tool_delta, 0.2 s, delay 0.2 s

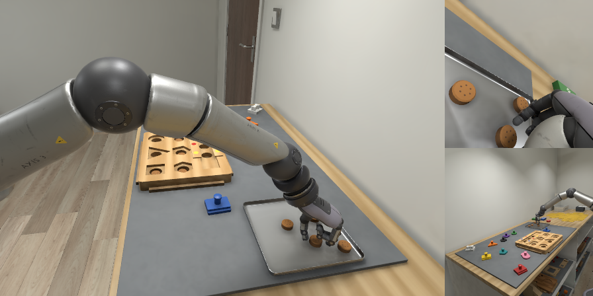R 211 421 389, 0 100 0, 96 0 -29, 20, tips 12 16 105, 13 62 105, 6 37 62, -8 34 55. Base. Camera 1250, 2 48 88, 100 -3 0

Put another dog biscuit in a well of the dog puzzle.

R500499501500500500493t500505500i500495500m500500499r500500500 B500500500
